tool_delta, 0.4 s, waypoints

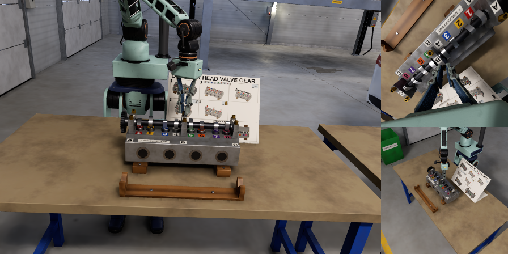R 4 381 1062, 0 100 0, -90 0 43, 12. Base. Camera 1387, 3 39 92, 100 -7 0

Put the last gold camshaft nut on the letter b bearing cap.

R500500500499500612495
